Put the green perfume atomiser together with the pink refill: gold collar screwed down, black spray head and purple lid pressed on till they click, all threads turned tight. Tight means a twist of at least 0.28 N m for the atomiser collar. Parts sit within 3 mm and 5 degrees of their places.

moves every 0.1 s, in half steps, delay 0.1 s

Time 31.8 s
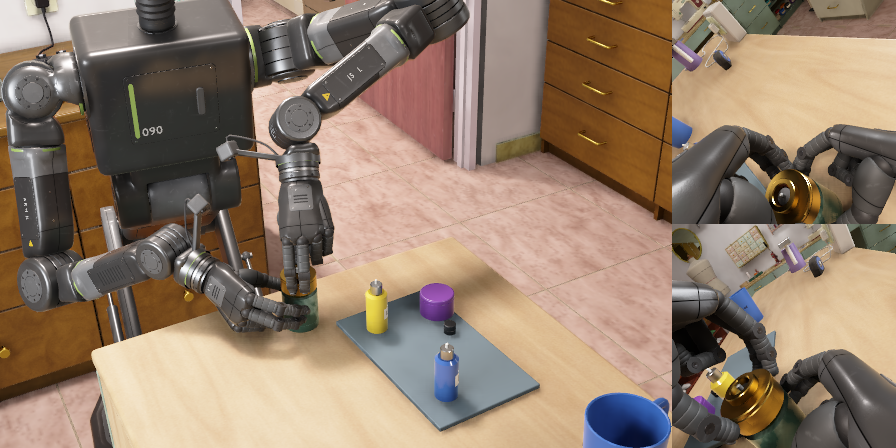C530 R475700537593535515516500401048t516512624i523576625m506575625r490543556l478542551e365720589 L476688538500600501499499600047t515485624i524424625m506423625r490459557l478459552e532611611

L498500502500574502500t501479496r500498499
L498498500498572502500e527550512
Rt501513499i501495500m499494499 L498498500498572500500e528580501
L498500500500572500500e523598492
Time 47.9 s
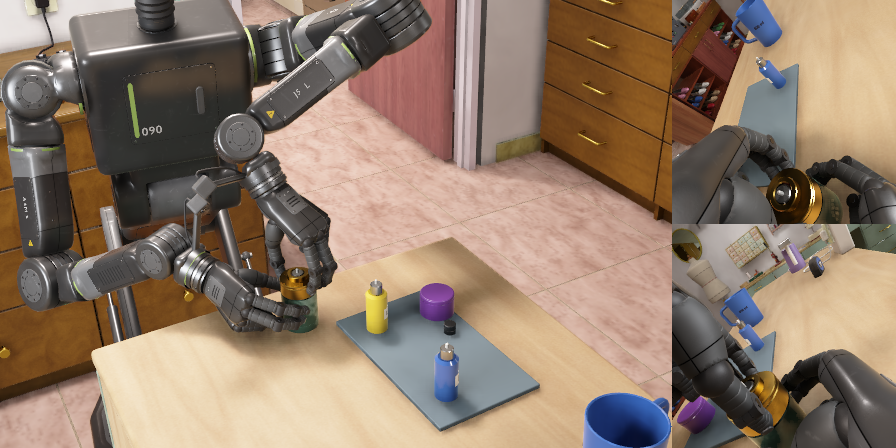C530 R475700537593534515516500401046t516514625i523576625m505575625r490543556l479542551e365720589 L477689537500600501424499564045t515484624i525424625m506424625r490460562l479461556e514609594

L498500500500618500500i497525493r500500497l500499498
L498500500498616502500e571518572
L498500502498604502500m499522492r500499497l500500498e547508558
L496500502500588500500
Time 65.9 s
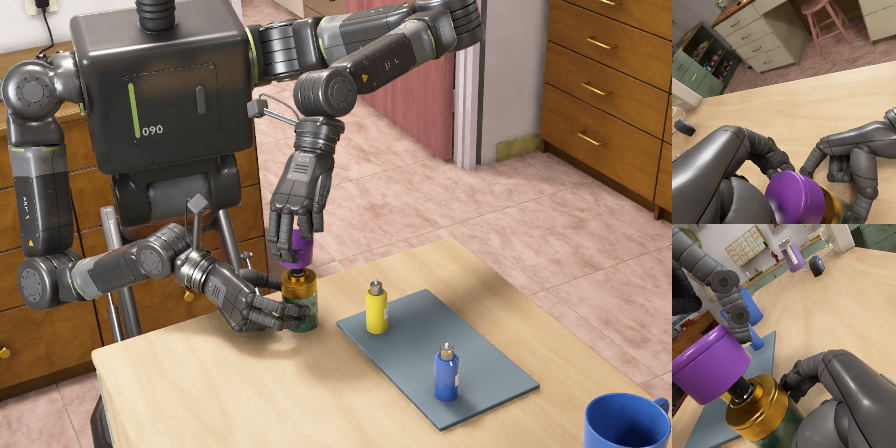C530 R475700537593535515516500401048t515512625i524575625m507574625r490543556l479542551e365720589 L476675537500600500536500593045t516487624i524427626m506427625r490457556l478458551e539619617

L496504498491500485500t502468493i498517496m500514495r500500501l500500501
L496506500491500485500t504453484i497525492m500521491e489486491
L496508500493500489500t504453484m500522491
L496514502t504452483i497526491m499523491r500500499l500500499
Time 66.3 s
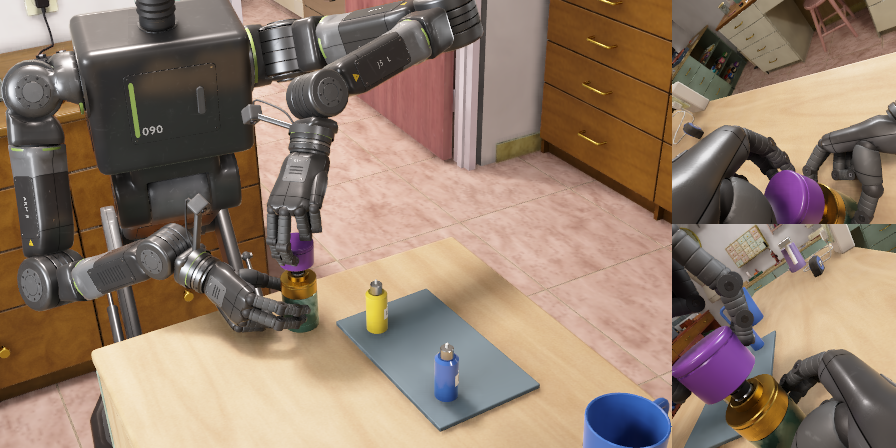C530 R475700537593535515516500401048t515512625i524575625m507574625r490543556l479542551e365719589 L476676537507600496536502593043t516486624i524428626m506428625r490457557l478458552e538617616

Rt502515498 L496522502m499523491
L498522502
L498520500
L498518500
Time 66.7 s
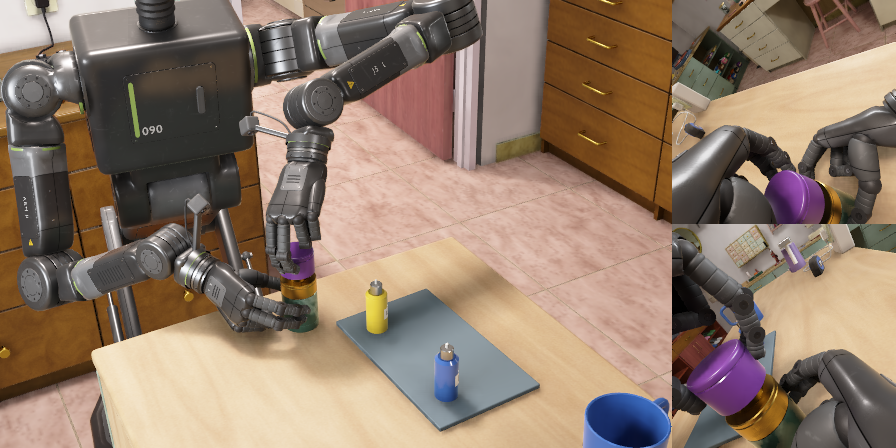C530 R475700537593535515516500401048t515512624i524575625m507574625r490543556l479542551e365719589 L476680537509599494536502593042t516486625i525428625m505429625r490458556l478458551e537618615

L498518500
L498518502
L500522502
L500528502
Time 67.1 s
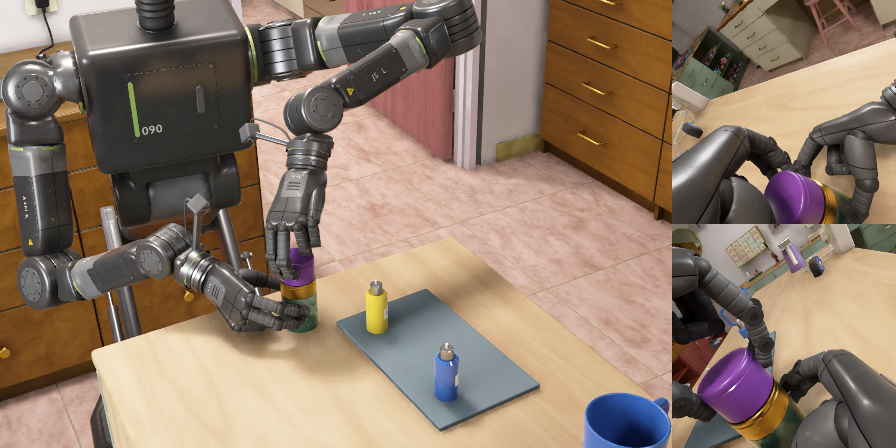C530 R475700537593535515516500401048t515512624i524575625m507575625r490543556l479542551e365719589 L476682537509599494536503593042t515486625i525429625m506429625r490458556l478458551e537620615

L500530502
L502530502
L502530502
hold
hold
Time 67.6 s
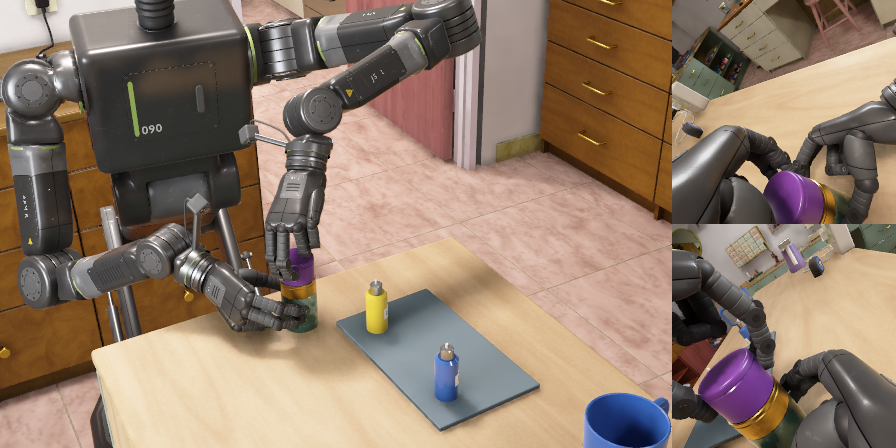C530 R475700537593535515516500401048t515512624i524576625m507575625r490543556l479542551e365719589 L476683537509599493536503593042t514487624i525430625m505429624r490458556l478458551e537620614

L502520502t505458487i497520495m500518494r500499499
L502510502t504464491i497517496m500515496
L502502502t503468493i497515497m500513497e500496502
L502496502t503471494i497514497m500512497e498492504
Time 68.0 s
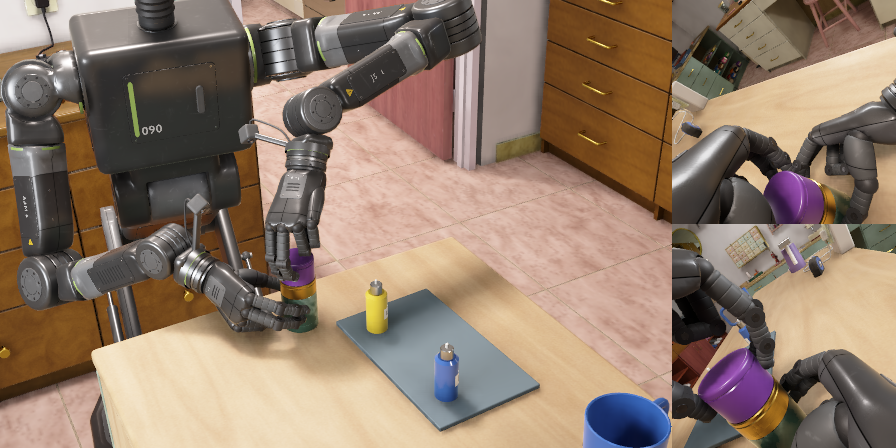C530 R475700537593535515516500401048t515512624i524575625m507575625r490543556l479542551e365719589 L476683537509599494536502593043t514487624i525429625m506429625r490457556l478458551e537620614

L502492502t503474495i498514497m500511497
L500492502t502476496i498513497
Lt501477496m500511497
Li498512497m500510497
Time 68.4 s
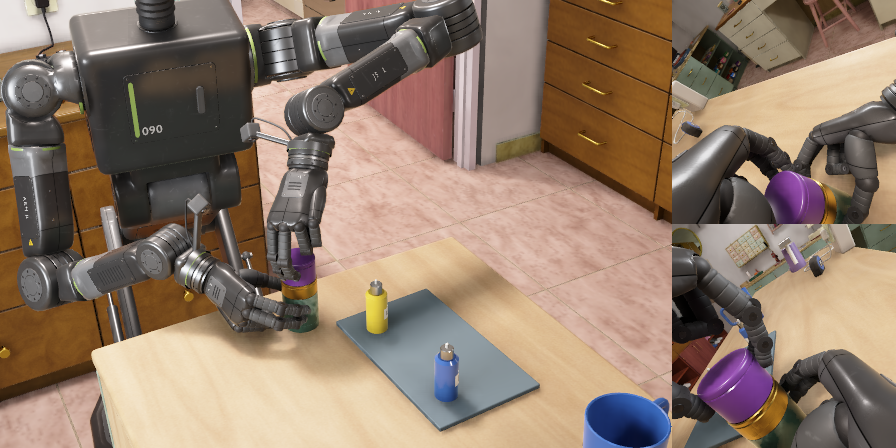C530 R475700537593535515516500401048t516512624i524575625m507575625r490543556l479542551e365719589 L476682537509599494536502593044t515487624i525428626m506428625r490457555l478458551e537619615

Lt501478497
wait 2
R498500500t500507500i500496500m500496499 L496496502t500489499i499506499m500505499
Rt501500500i500500501m500499500 Lt500500499i500500501m500501500
Rt500499500i500501500m500501500 L498484502t500501500i500499500m500499500
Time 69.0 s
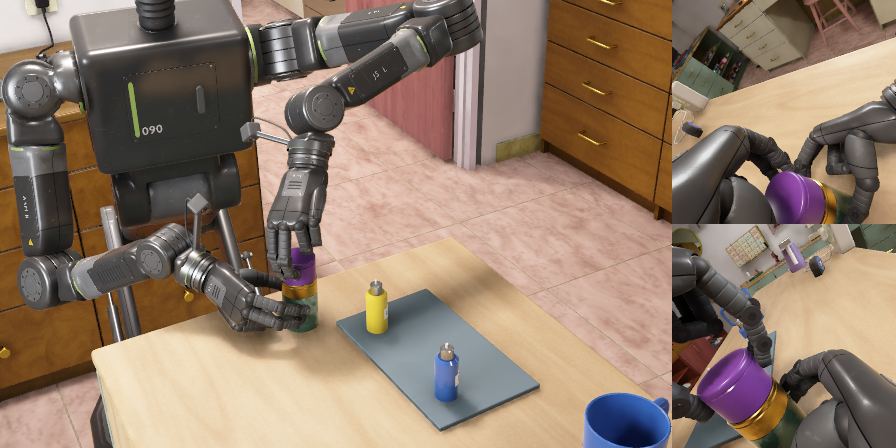C530 R475700537593535515516500401049t516512624i524575626m507575625r490543556l479542551e365719589 L476682537509599494536502593044t515487625i525428626m506428625r490457555l478458551e537619615

R494498503t500499500i500502500m500502500 L498470500t500501500i500499500m500498500
R486492499t500499500i500503499m500503500 L498450500t500501500i500498499
R472484497t500498500i500503500m500503500 L498440502t500502500i500498500m500497500
R455476494t500493500i500510500m500510500r500500503l500500502 L498436502t500506500i499489500m500490500r500502504l501501503
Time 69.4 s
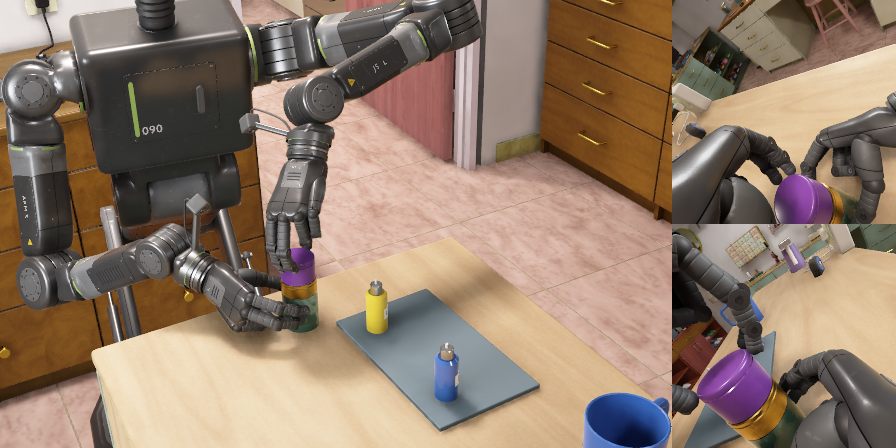C530 R475700537593534515516500401053t516509624i524578626m507577625r490543556l479542551e364719589 L476677537509599494536502593049t515490624i525426626m506426626r490457555l478458551e537617616

R443470491t500489500i500514500m500515500r500499504l500499503 L498438500t500510500i499485500m500485500e491472507
R437468492t500492500r500498507l501498506 L496450500t500507499i499487499r500502507l501502506
R439468492t500497500l500498505 L496464500t500502499m501493499r500500504l500501504
R451474494r499501503l500500503 L498480502t500499500r500500504l500500503
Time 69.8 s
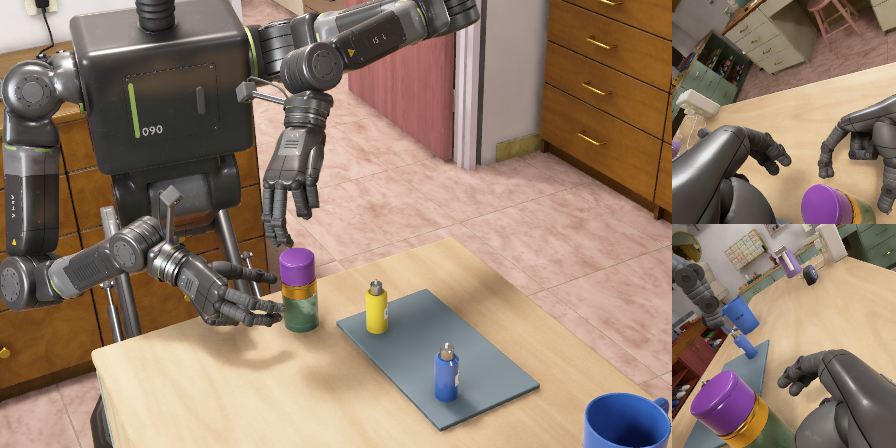C530 R463694535593535515516500401078t516500625i524592626m507592625r490541562l479540556e353718585 L476665537509599494536502593072t515498624i524411625m506411626r490459561l479460556e536611618

R463480495r500500502l500500502 Ll500500502
R480488498m499500500r500500502 Lr500500502
Lr500500502
Rr500499501l500500501 Ll501500501
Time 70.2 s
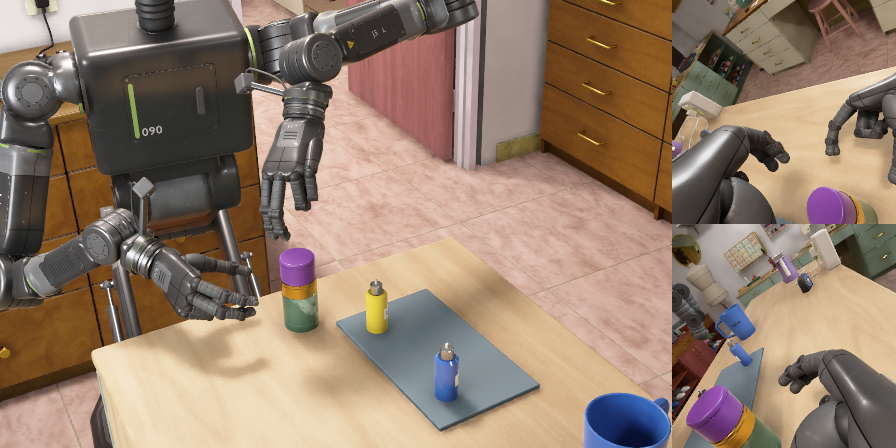C530 R457691534593535515516500401078t515500625i524592625m507593625r490541564l478539558e349716584 L476663537509599494536502593073t515497624i524409625m507410625r490459564l478461558e536611618

Rr500499501 Lr500501501
hold
hold
hold
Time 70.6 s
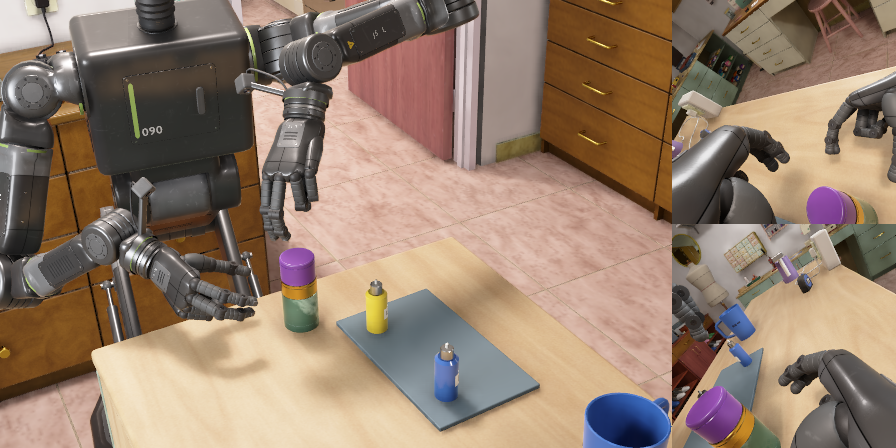C530 R457690534593534515516500401078t515500625i524592625m506593625r490540566l478539559e349716584 L476663537509599494536502593073t515497624i524409625m507410625r490460566l479461559e536611618

hold
hold
hold
hold
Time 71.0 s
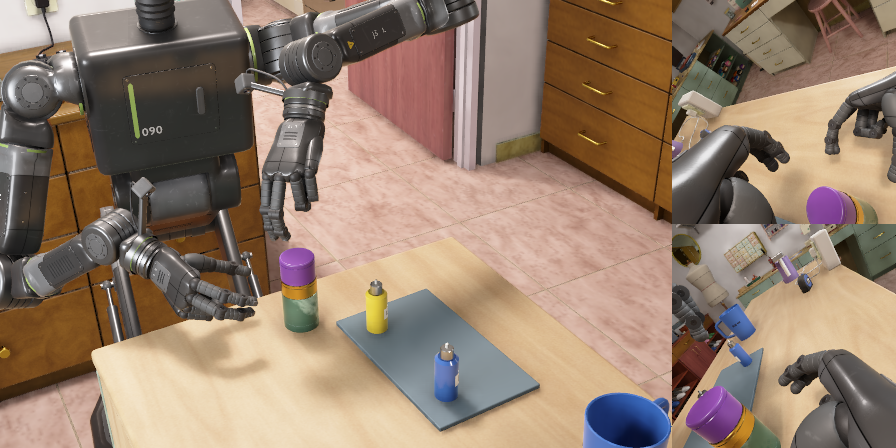C530 R457691534593534515516500401078t515500625i524592626m506593625r490540566l478539559e349716584 L476663537509599494536502593073t515497624i524409625m507410625r490460566l479461559e536611618

done
